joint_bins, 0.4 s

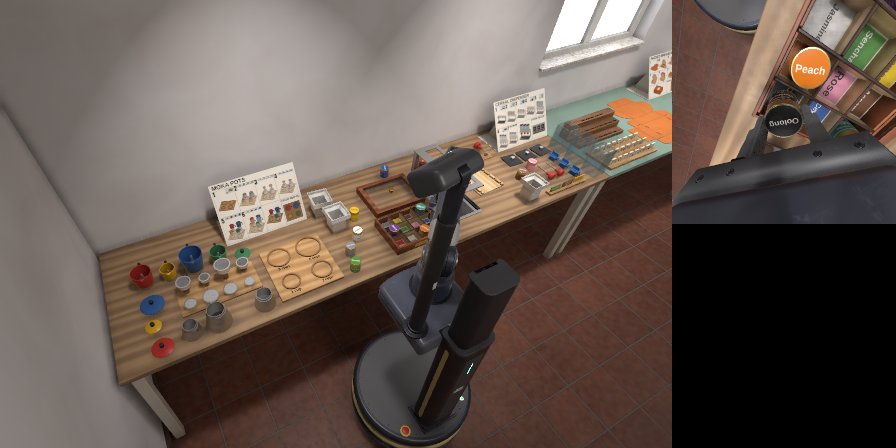R joints 43 60 80 0 41 3, 426 -336 95, 0 0 -100, 71 71 0, 49. Torso joints 589. Base. Camera -594 764 1510, 62 -33 -72, -46 -89 1

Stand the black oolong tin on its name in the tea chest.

128 139 125 128 120 128 90 128 128 128 128
